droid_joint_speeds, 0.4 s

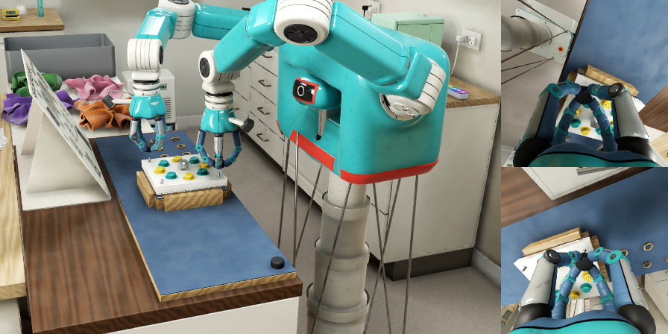R joints 97 36 -84 84 102 -83 -138, 492 -90 111, -1 0 -100, -92 -40 1, 18, tips 0 -15 122, 15 0 122, 0 16 122, -16 0 122. L joints 122 35 -109 109 -62 56 149, 374 54 110, 0 0 -100, 39 92 0, 18, tips 0 15 122, 16 0 122, 0 -16 122, -16 0 122. Torso joints 447. Base. Camera 847 1300 656, -37 -84 -39, -92 39 3

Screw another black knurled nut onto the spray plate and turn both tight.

[0.00, 0.00, 0.00, 0.00, 0.00, 0.00, 0.00, 0.97, 0.000, 0.000, 0.000, 0.000, 0.000, 0.000, 0.000, 0.000, 0.000, 0.000, 0.000, 0.000, 0.00, -0.05, 0.02, -0.02, 0.00, -0.01, 0.01, 0.98, 0.000, 0.000, 0.000, 0.000, 0.000, 0.000, 0.000, 0.000, 0.000, 0.000, 0.000, 0.000, 0.000, 0.000, 0.000, 0.000]
